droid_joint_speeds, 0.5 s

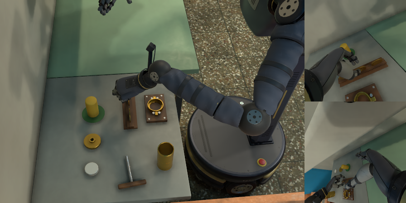R joints 38 34 -27 105 -117 58 -93, 601 -81 253, 7 96 -29, 91 -18 -38, 96, tips 15 -12 123, 21 106 124, 4 106 125, -13 107 122, -28 104 102. L joints 41 48 -50 102 47 -57 50, 581 192 75, 0 -32 -95, -100 2 0, 20, tips 15 -29 124, 24 -64 126, 6 -64 126, -10 -40 66, -21 -39 59. Torso joints 722. Camera 593 1014 1057, -8 -62 -78, -99 11 1

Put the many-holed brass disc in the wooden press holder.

[0.00, 0.00, 0.00, 0.00, 0.00, 0.00, 0.00, 0.00, 0.000, 0.000, 0.000, 0.000, 0.000, 0.000, 0.000, 0.000, 0.000, 0.000, 0.000, 0.000, 0.000, 0.000, 0.000, -0.06, -0.03, -0.02, -0.06, -0.06, 0.07, 0.01, 0.79, 0.000, 0.000, 0.000, 0.000, 0.000, 0.000, 0.000, 0.000, 0.000, 0.000, 0.000, 0.000, 0.000, 0.000, 0.000, 0.000]
